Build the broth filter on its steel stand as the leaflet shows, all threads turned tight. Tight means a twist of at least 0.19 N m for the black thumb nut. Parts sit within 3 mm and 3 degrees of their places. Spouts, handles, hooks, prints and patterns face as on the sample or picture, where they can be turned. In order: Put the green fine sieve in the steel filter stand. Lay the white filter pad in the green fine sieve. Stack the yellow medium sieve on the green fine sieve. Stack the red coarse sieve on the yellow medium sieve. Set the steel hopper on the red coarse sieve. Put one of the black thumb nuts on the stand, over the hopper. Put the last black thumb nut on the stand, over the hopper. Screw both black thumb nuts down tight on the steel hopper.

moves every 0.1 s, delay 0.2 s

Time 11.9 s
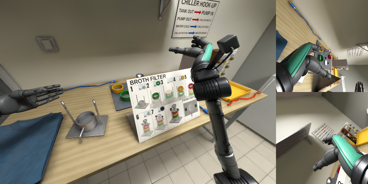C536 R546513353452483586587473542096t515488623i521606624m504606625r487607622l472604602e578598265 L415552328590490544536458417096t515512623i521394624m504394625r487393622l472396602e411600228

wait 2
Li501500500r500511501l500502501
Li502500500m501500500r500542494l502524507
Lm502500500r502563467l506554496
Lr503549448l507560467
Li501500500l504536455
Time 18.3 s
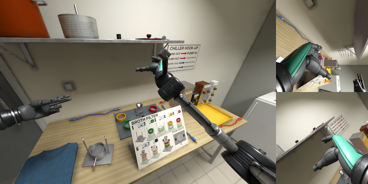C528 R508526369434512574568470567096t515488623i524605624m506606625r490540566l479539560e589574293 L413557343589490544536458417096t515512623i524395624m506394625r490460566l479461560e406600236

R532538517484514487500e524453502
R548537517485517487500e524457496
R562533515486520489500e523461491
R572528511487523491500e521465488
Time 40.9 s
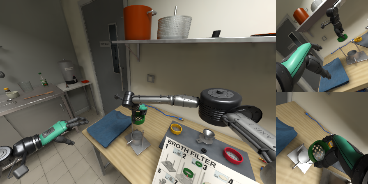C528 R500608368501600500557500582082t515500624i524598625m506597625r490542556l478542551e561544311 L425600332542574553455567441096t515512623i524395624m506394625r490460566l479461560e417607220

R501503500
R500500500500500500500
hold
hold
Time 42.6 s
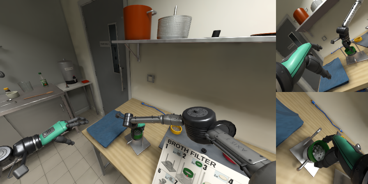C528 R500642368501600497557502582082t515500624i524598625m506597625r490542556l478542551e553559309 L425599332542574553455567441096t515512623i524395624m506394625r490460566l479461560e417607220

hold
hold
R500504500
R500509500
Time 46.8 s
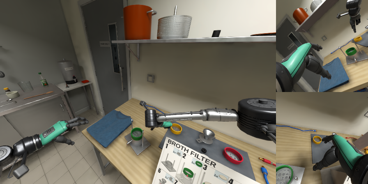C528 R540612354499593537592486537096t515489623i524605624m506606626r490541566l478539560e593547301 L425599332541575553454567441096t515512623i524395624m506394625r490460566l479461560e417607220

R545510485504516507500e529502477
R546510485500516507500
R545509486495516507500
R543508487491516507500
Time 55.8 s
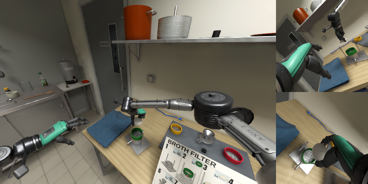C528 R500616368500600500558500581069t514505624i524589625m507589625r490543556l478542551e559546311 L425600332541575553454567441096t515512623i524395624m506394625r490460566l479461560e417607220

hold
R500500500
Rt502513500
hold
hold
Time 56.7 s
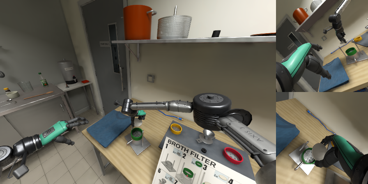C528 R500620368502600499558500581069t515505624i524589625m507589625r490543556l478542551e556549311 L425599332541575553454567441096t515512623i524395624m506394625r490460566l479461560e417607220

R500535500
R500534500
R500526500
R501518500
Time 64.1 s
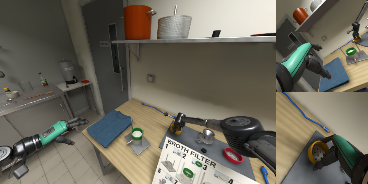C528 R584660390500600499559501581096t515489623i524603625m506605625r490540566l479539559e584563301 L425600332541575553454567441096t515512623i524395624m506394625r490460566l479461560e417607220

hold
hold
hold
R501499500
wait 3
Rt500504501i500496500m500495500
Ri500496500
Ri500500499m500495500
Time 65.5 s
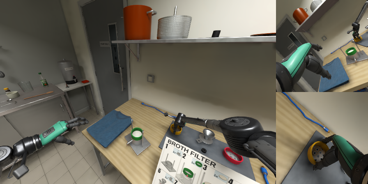C528 R584659391500600500559500581094t515491624i524602626m506598625r490540566l479539559e584563301 L425600332541575553454567441096t515512623i524395624m506394625r490460566l479461560e417607220

Rt500505501i500497501m500498500
Rt500516503i500492502m500494500r500500498l500500498
Rt500526503i499487503m500489500r500500497
Rt500528502i499488502m500485499l501500497
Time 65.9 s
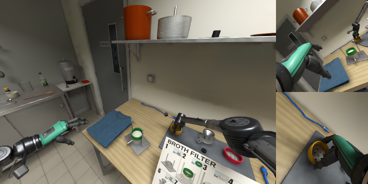C528 R584659390500600500559501581088t515495625i524600626m506596625r490540565l479539559e584563301 L425600332541575553454567441096t515512623i524395624m506394625r490460566l479461560e417607220

R500499500m500484499r500500497
Rt500525501r500500497l501501497
Rm500483499r500500497
R500499500r500500497l500500498
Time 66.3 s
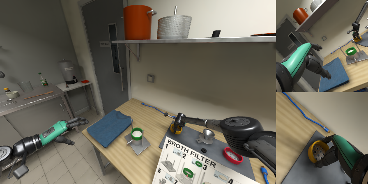C528 R584659390500600500559501581084t515498625i524598626m506596625r490540561l479539555e584563301 L425600332541575553454567441096t515512623i524395624m506394625r490460566l479461560e417607220

R500498500r500500497l500500498
R500491500
R499480499
R493469498r499501499l500501499e516477499
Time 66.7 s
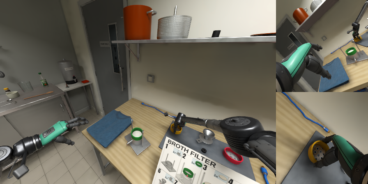C528 R584658390500600500559500581084t515497625i524598626m506596625r491540558l479540553e585562301 L425600332541575553454567441096t515512623i524395624m506394625r490460566l479461560e417607220

R485461496e517473498
R475461493e513475499
R465467490r500501499l500501499e506481501
R457473488e500485502
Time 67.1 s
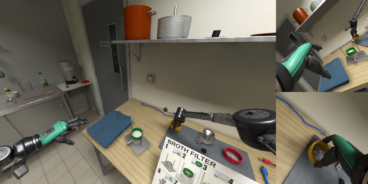C528 R578643389500600500559500581084t515497625i524598626m506596625r490541557l479541552e592552300 L425599332541575553454567441096t515512623i524395624m506394625r490460566l479461560e417607220

R454477488e494488505
R453479488r500502499e490489507
R454480488
R453479488
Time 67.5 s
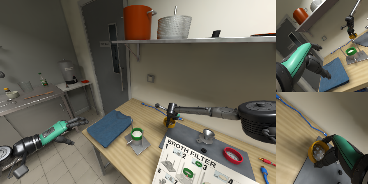C528 R559633384500600500559500581084t515497625i524598626m506596625r490542556l478542551e590546302 L425600332541575553454567441096t515512623i524395624m506394625r490460566l479461560e417607220

R454479487
R454480487e480491510
R454480488
R454480488
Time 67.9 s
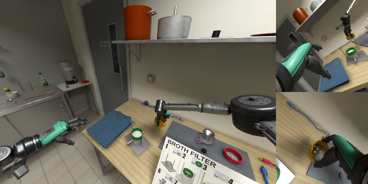C528 R539624379500600500559500581084t515497625i524598626m506596625r490543556l478542551e583543306 L425600332541575553454567441096t515512623i524395624m506394625r490460566l479461560e417607220

R454479487
R454479487500499500500e473491508
R454479488
R456481488
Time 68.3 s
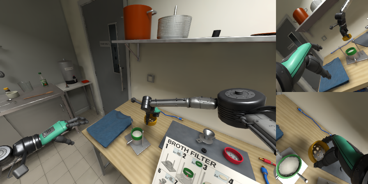C528 R519615373500600500559500581084t515497625i524598626m506596625r490543556l478542551e573540309 L425599332541575553454567441096t515512623i524395624m506394625r490460566l479461560e417607220

R459485488
R468493491
R482503496
R493509499
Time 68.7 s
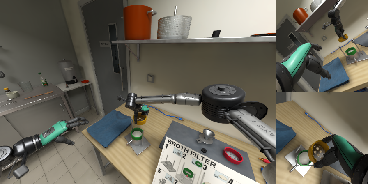C528 R502609369500600500558500581084t515497625i524598626m506596625r490543556l478542551e561539311 L425600332541575553454567441096t515512623i524395624m506394625r490460566l479461560e417607220

R499506500
R500502499
hold
R500500500t499524501
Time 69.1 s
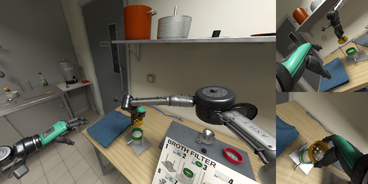C528 R500612368500600500558500581084t515497625i524598626m506596625r490543556l478542551e559541311 L425600332541575553454567441096t515512623i524395624m506394625r490460566l479461560e417607220

Re499495500
hold
hold
hold
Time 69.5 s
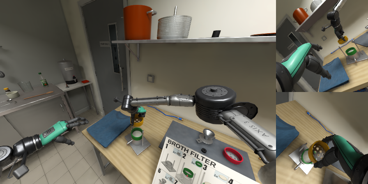C528 R500612369500600500558500581084t515497625i524598626m506596625r490543556l478542551e559539311 L425600332541575553454567441096t515512623i524395624m506394625r490460566l479461560e417607220

hold
R500509499
R500520498
R500529498500500499500
R500534500
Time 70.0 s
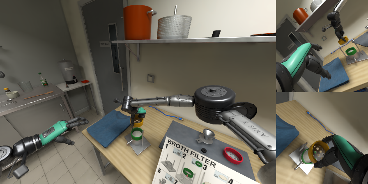C528 R500616368500600500558500581084t514497625i524598626m506596625r490543556l478542551e558542311 L425599332541575553454567441096t515512623i524395624m506394625r490460566l479461560e417607220

R499535500
R500531500
R500522500
R500513499t501524502
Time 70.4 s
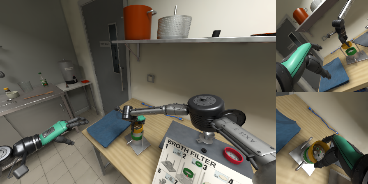C528 R500631368501600500558499581084t514497625i524598626m506596625r490543556l478542551e555550311 L425600332541575553454567441096t515512623i524395624m506394625r490460566l479461560e417607220

R500506499e497500500
R500503500
hold
hold
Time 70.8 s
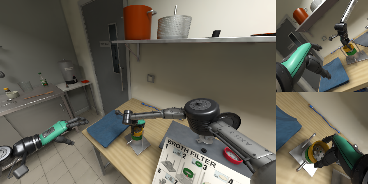C528 R500635368501600500558499581084t515497625i524598626m506596625r490543556l478542551e553551310 L425600332541575553454567441096t515512623i524395624m506394625r490460566l479461560e417607220

hold
R501505500
R501510500
R501511500
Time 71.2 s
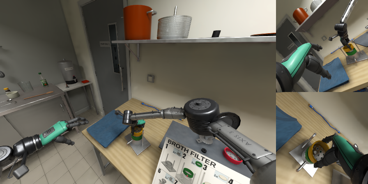C528 R500636368501600500558499581084t515497625i524598626m506596625r490543556l478542551e553552310 L425600332541575553454567441096t515512623i524395624m506394625r490460566l479461560e417607220

R500508501
R500504500
hold
hold
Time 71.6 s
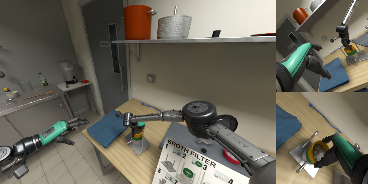C528 R500639368501600500558499581085t515497625i524598626m506596625r490543556l478542551e552554310 L425600332541575553454567441096t515512623i524395624m506394625r490460566l479461560e417607220

hold
Rt500512501i500495501m500492500
Rt501500500i500499500m500499500
Rt500499500i500501500m500501500
Rt500499500i500502500m500502500
Rt500499500i500502500m500502500
Rt500499500i500501500m500503500
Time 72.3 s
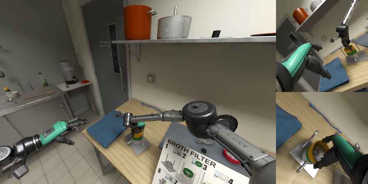C528 R500639368501600500558499581090t515494625i524601626m506597625r490543556l478542551e552554310 L425600332541575553454567441096t515512623i524395624m506394625r490460566l479461560e417607220

Rt500496499i500502499m500507500r500498504l500499503
Rt500495499i500503499
Rt500495499i500504499r500498507l501498506
Rt500498499i500505498
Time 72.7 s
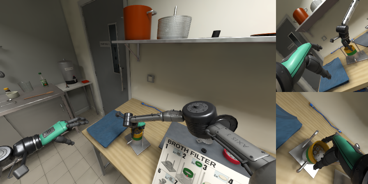C528 R500639368501600500558499581096t515490624i524602625m506604625r490541559l478541553e552554310 L425600332541575553454567441096t515512623i524395624m506394625r490460566l479461560e417607220

Rt500501500i500502499r500500503l500500503
Ri500499500r500500502l500500502
Rr500500502
hold
Rr500500501l500500501
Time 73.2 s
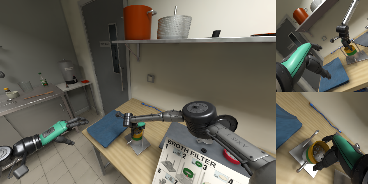C528 R500639368501600500558499581096t515489623i524605624m506605625r490541565l479539559e552554310 L425600332541575553454567441096t515512623i524395624m506394625r490460566l479461560e417607220

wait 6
R500499500
R500491500
R500478500
R501464500
R501453500e512472503
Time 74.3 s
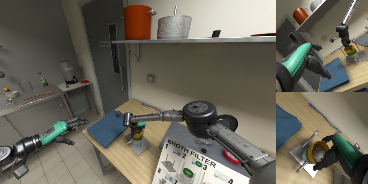C528 R500637368501600500558499581096t515489623i524605624m506605625r490540566l478539560e554552310 L425600332541575553454567441096t515512623i524395624m506394625r490460566l479461560e417607220

R510452498500502500500
R524459495500504500500
R538475492499506500500
R549494491499509500500
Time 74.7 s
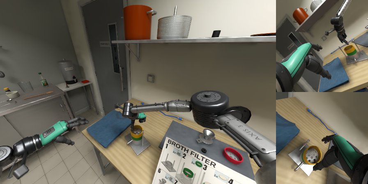C528 R503618368501600501560499580096t515489623i524605624m506605625r490540566l478539560e563541311 L425600332541574553454567441096t515512623i524395624m506394625r490460566l479461560e417607220

R555506490499510500500e540497491
R556510490500510500500e540498488
R554510490500510500500e538500486
R553509490499510500500e536501484
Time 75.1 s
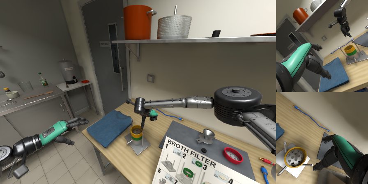C528 R524615364500600500569500572096t515489623i524605624m506605625r490540566l478539560e580539307 L425599332541575553454567441096t515512623i524395624m506394625r490460566l479461560e416607220

R554510489499509499500e535501482
R555510489500509499500e534500480
R555509490500510500500
R554509490500510500500
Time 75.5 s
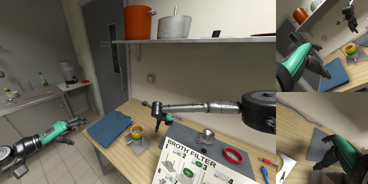C528 R547620359500600500579500561096t515489623i524605624m506605625r490540566l478539560e596540299 L425599332541575553454567441096t515512623i524395624m506394625r490460566l479461560e417607220

R554510489500510500500
R554510490500509500500e526501475
R554509490499509500500e523501475
R554508490500510499500e521502475
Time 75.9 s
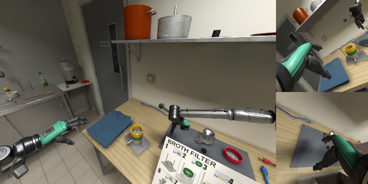C528 R571624354500600500587500549096t515489623i524605624m506605625r490540566l478539560e608541288 L425599332541575553454567441096t515512623i524395624m506394625r490460566l479461560e417607220

R555510489500510499500e519503475
R554510489500509500500e517501476
R554509490500509500500
R554509490500510500500
